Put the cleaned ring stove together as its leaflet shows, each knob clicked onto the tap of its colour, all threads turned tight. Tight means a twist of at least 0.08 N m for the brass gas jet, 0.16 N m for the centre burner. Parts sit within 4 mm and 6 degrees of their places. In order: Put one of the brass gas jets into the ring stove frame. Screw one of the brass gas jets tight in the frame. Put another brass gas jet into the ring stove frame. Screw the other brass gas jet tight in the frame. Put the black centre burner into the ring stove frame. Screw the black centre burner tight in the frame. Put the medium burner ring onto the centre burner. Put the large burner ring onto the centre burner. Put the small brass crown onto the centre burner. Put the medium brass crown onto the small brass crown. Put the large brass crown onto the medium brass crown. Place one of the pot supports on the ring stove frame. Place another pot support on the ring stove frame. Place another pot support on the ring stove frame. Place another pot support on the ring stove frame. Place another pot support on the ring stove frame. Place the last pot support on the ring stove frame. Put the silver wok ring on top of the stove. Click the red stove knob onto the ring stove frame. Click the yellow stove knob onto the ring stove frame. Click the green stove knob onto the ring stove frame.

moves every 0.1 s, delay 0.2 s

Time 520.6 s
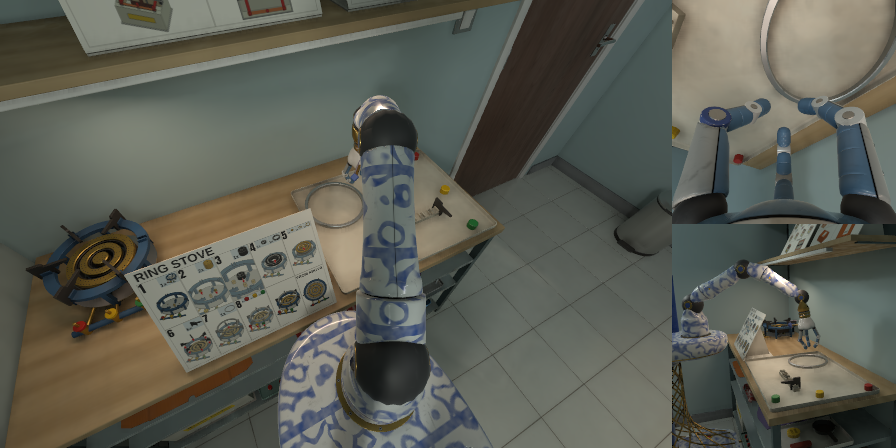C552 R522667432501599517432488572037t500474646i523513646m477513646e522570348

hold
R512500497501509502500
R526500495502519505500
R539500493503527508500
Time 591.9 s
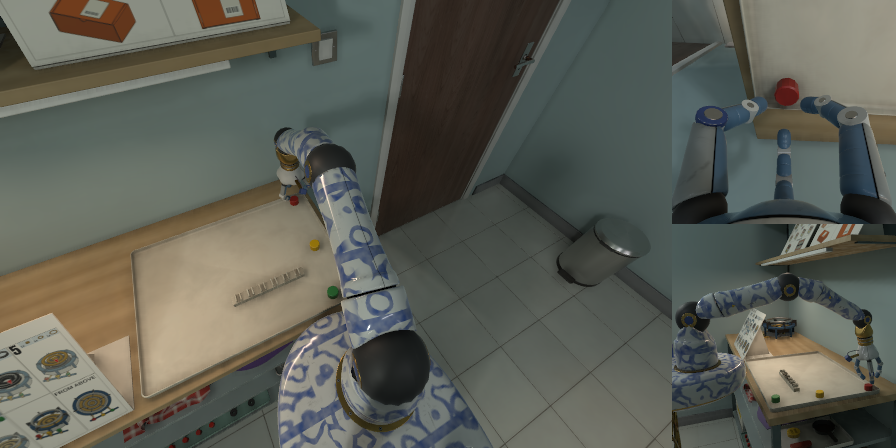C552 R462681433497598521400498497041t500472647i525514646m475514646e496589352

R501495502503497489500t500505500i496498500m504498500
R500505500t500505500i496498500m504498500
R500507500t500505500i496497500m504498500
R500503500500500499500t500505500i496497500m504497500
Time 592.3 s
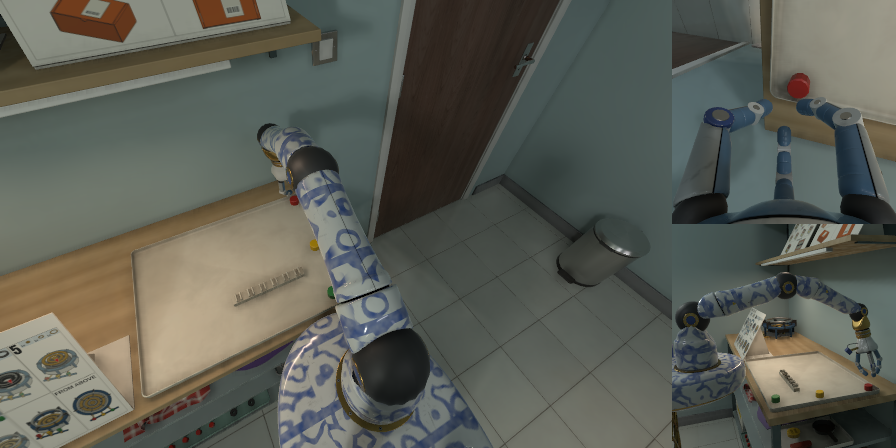C552 R463678434511596525401513493030t500478647i520512646m480512646e490589350

Rt500505500i496497500m504497500
Rt500505500i496498500m504497500
Rt500505500i496498500m504498500
Rt500505500i496498500m504498500
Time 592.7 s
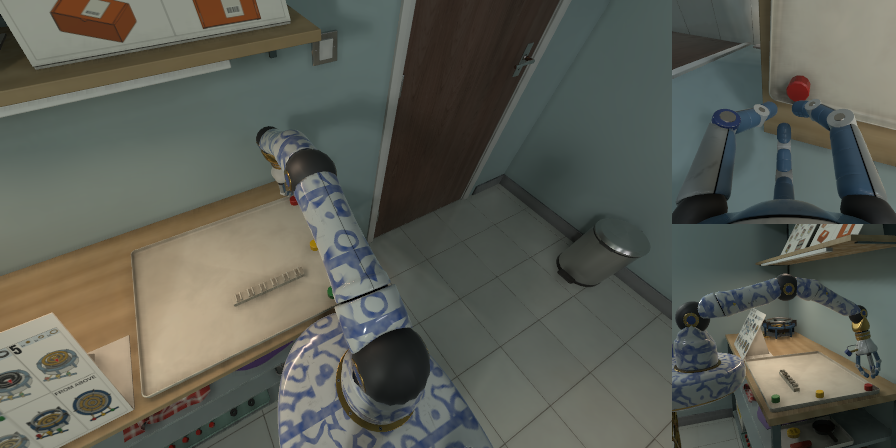C552 R463679434512596525401514493019t500484647i516509647m484509646e490590350

Rt500505500i496498500m504498500
Rt500505500i496497500m504498500
Rt500505500i496497500m504497500
Rt500505500i496497500m504497500
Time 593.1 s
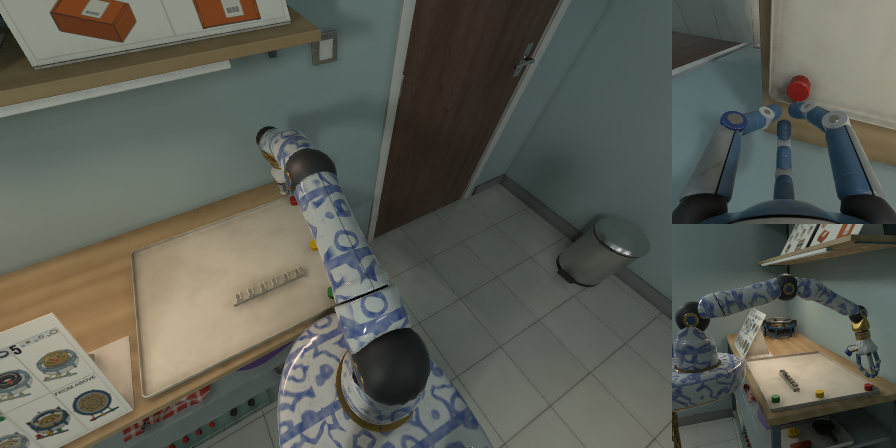C552 R463679434512596525401514493009t500490647i511507647m489507647e490590350

Rt500505500i495498500m504497500
Rt500503500i495498500m505497500
Ri495497500m505497500
Rt500505498i494496497m506497497
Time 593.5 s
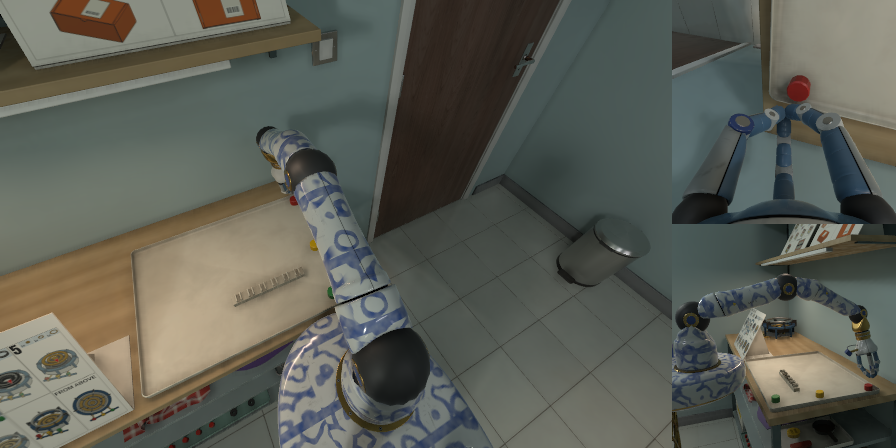C552 R463679434512596525401514493001t500494647i508505648m492505648e490590350

Rt500506497i494496496m506496496
Rt500505498m505497497
Rt500505497i494496496m506496496
Rt500505497
R500502499
R500505499
R500506499i494497497m506497497
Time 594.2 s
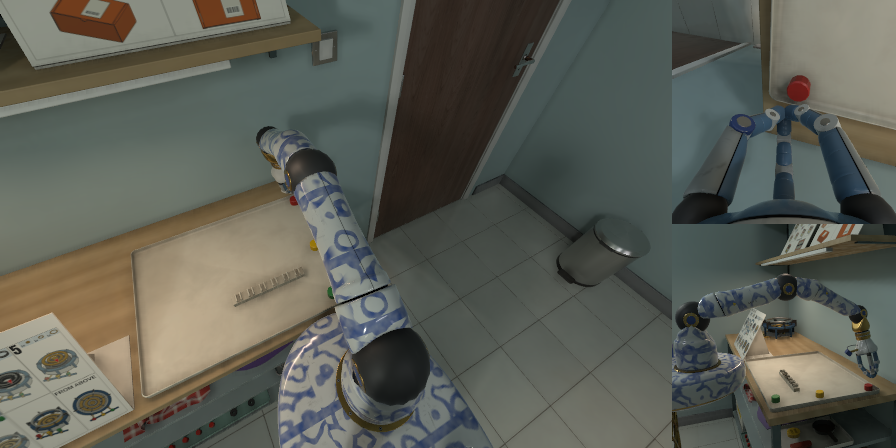C552 R463679434512596525401514493000t500494647i507504647m493504647e490590350

R500506500
R500505500m505497497
R500506500
R500506500i495497497
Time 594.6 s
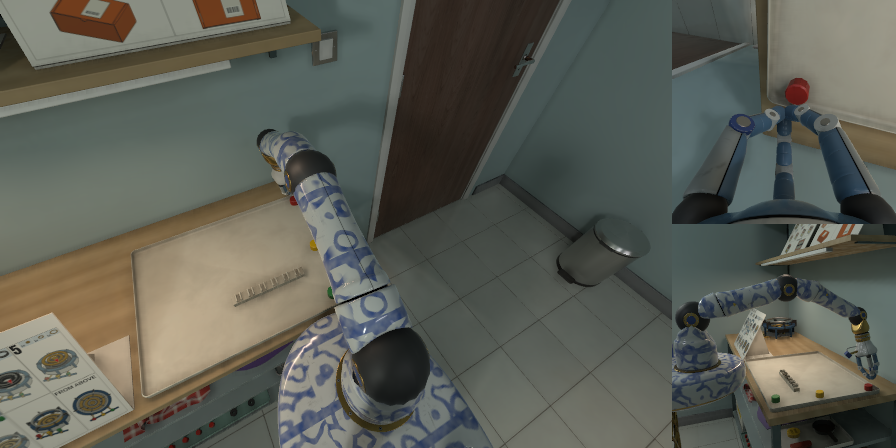C552 R463681434512596525401514493000t500494647i507505647m493504647e490592351

R500506500t500504498
R500505500
R500505500m505497497
R500506500
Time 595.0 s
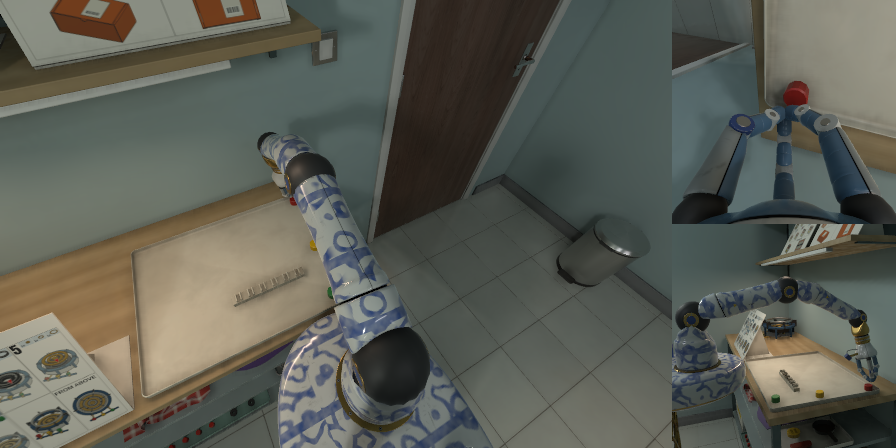C552 R463684434512596525401514493000t500494647i507505647m493505647e489593351

R500506500
R501506499
R501505499
R500504500
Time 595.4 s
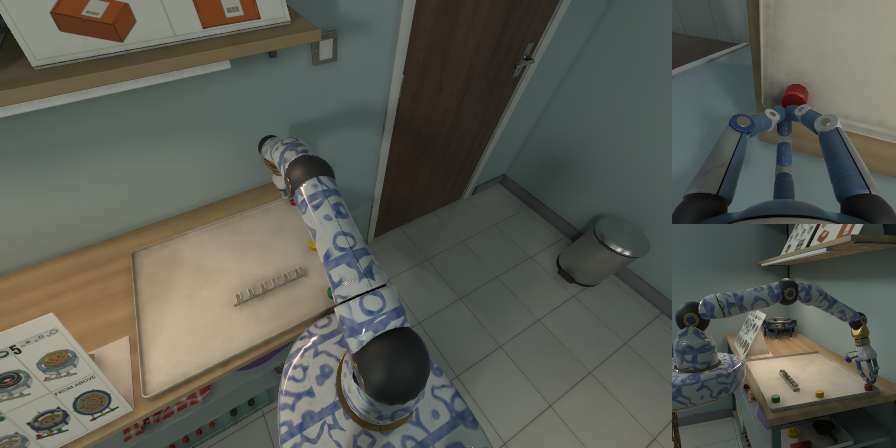C552 R463686434512596525401514493000t500494647i507505647m493505647e489595351

R500500500m505498497
hold
Ri496498497
hold
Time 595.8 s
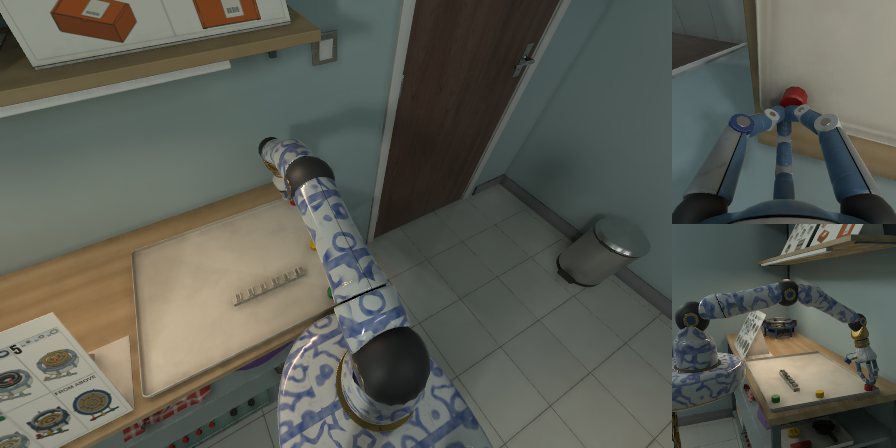C552 R463687434512596525401514493000t500494647i506505647m493505647e489595351

Rt500503497
Rt500503498
Rt500503498
hold
R500500500500501501500
R502501498
R504500495500500500500
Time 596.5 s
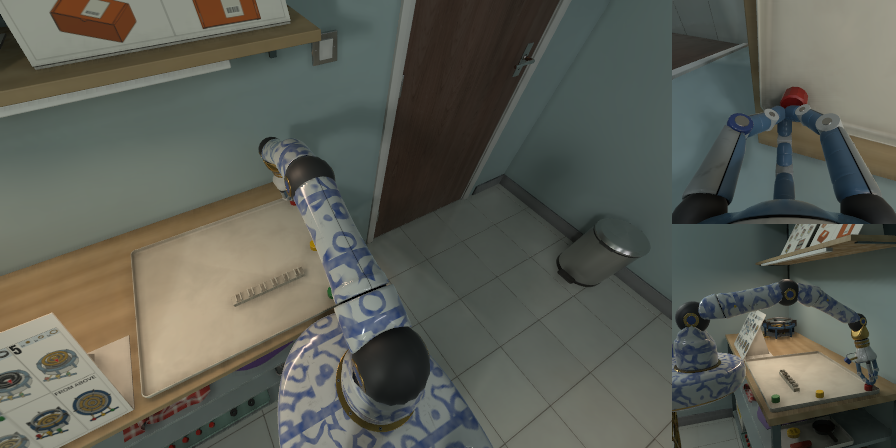C552 R463687434512596525401514494000t500494646i507505646m493505647e489595351

R506500492i496498498
R506500491
R505498494
R502495498
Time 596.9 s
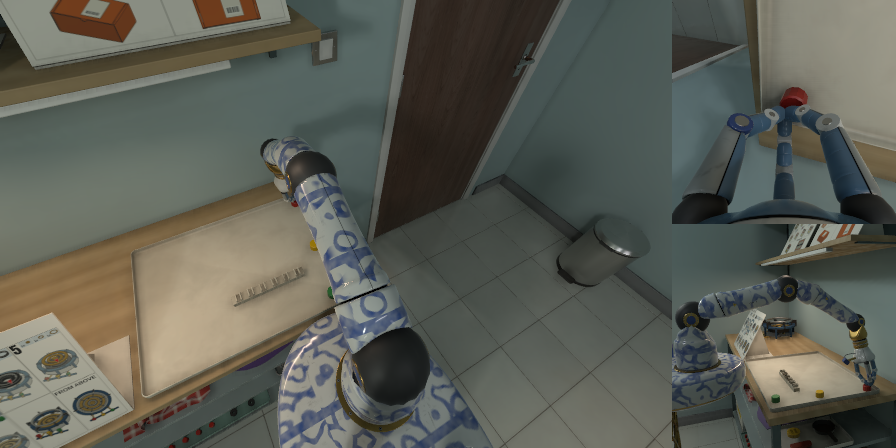C552 R464687431512596525401514494000t500494646i506505646m493505647e490590351

R500491500
R500488500
R500487500
R500490500
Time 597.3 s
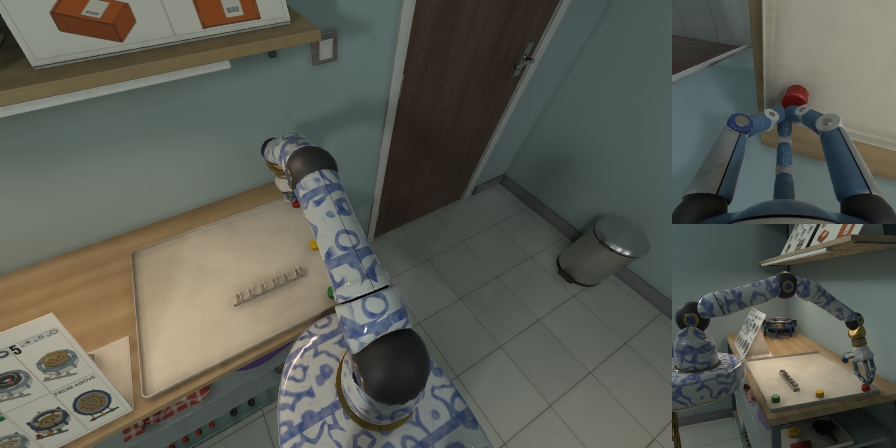C552 R465684430512596525401514494000t500494646i507505646m493505647e491587350

R500494500
hold
hold
hold
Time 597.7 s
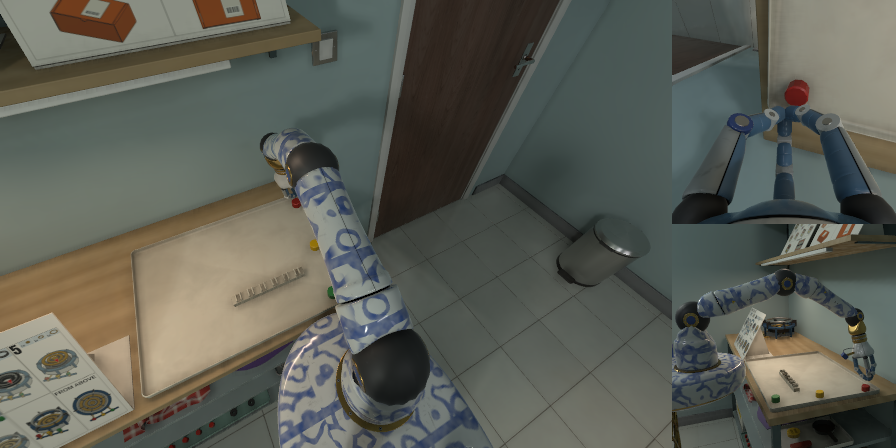C552 R465681430512596525401514494000t500494646i507505646m493505647e491586349

R500498499497487500500t500502498i496498498m504498498
R499496499493475499500t500493500i504502500m496503500
R499495499492468499500t500480501i515509501m485509501
R498496499492468500500t500477500i520512500m480512500
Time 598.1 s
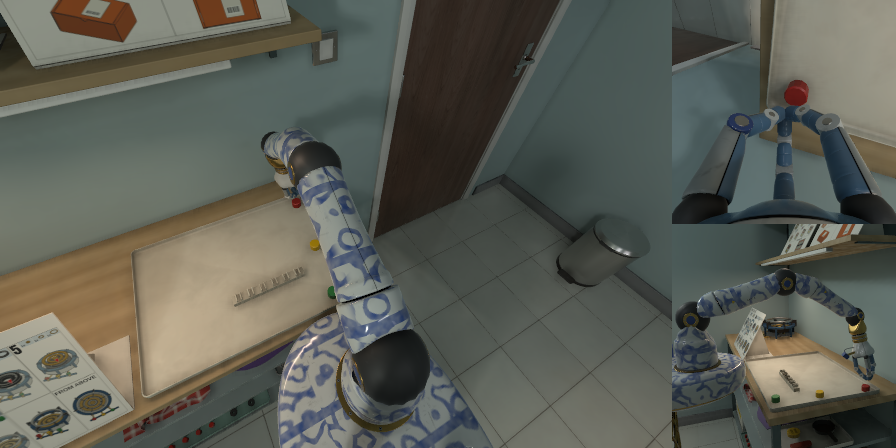C552 R465681430508597522404514476001t500493646i507505646m493505647e494586351

R499496498493467501500t500480500
R499497499494468501500t500490500
R499500499495467501500i504502500m496502500
R499503500495469502500
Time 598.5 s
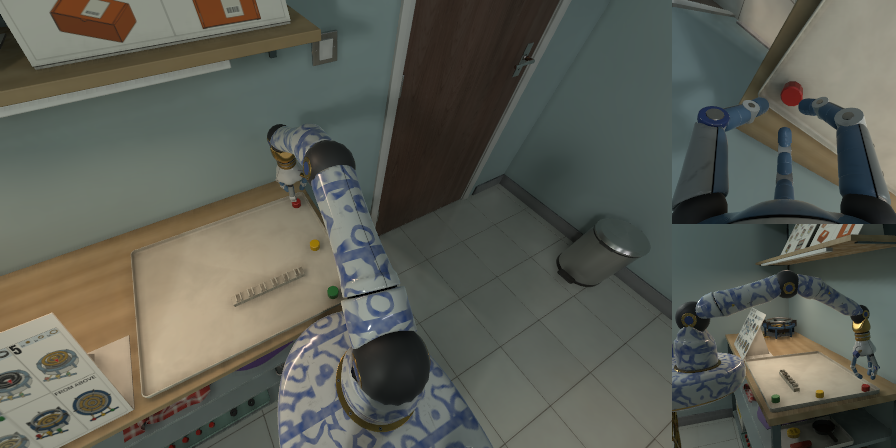C552 R464679429500599515425510434045t500469646i526516646m474516647e500588353

R500508500497479502500t500501500
R500510500499490501500i500499500m500499500
R499507499
Rt500501500
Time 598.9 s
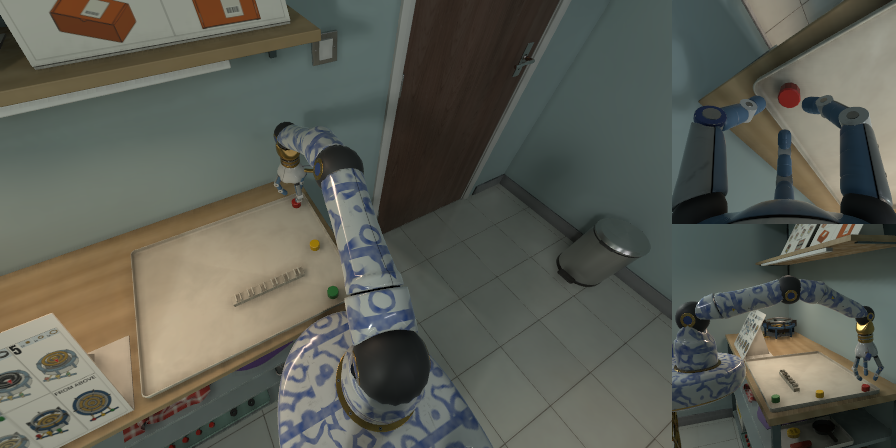C552 R464682429495599509449505414047t500468647i527516646m473516647e503593355

hold
hold
R501507499
R502513499
R503518499
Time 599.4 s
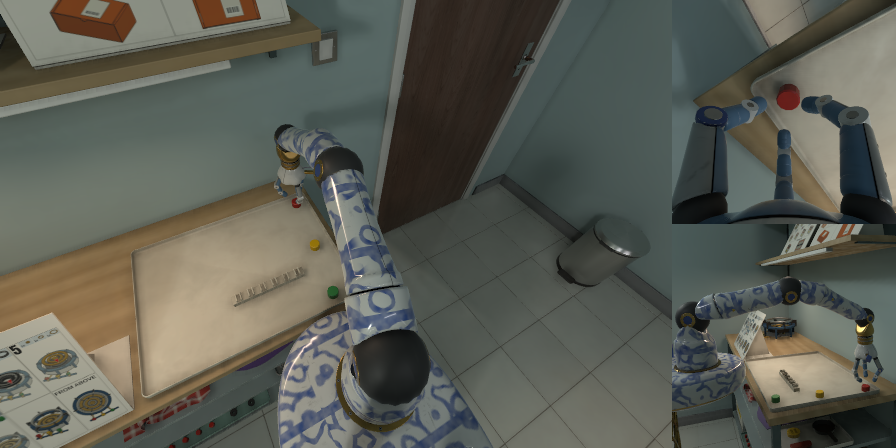C552 R464683429495599509449506414046t500469647i527516646m473516647e503593356

R502518499
R501515499
R500511499
R500506500
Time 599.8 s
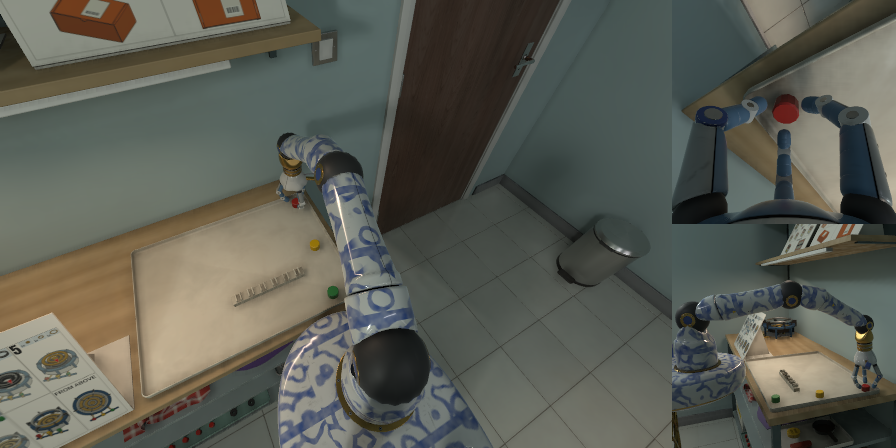C552 R465691429495599509449505414046t500469647i527516646m473516647e503597356

hold
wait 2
Rt500505500i496497500m504497500
hold
Rt500505500m504497500
